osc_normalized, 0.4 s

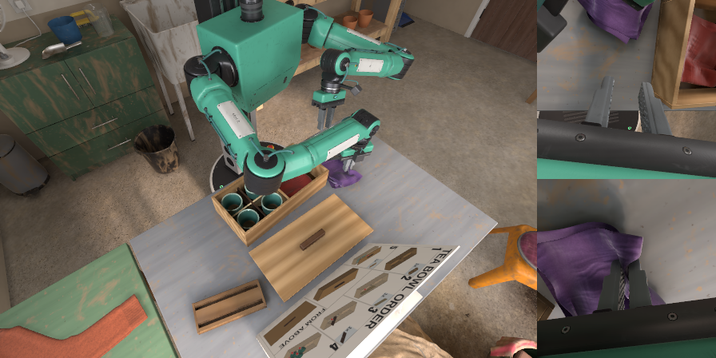R 528 -15 14, -3 -3 -100, 52 85 -4, 6. L 402 -14 142, 17 -29 -94, -21 -94 26, 28. Base. Camera 772 -667 800, -43 42 -80, 73 68 -3

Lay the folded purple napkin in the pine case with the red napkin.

[-0.003, -0.015, 0.167, 0.000, 0.000, 0.000, 0.88, 0.002, 0.000, -0.001, 0.000, 0.000, 0.000, 0.50, 0.000, 0.000, 0.000]
